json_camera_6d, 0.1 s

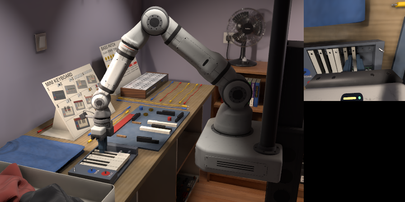R -200 207 1524, 0 95 32, 31 -30 90, 13. Base. Camera 718, 0 -95 -32
{"arm": {"position": [-0.200, 0.207, 1.524], "rotation": [-0.949, -0.102, 0.297, 0.314, -0.298, 0.901], "gripper": 0.013}, "base": [0.000, 0.000, 0.000]}

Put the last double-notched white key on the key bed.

{"arm": {"position": [-0.200, 0.204, 1.523], "rotation": [-0.949, -0.103, 0.297, 0.314, -0.298, 0.901], "gripper": 0.024}, "base": [0.000, 0.000, 0.000]}
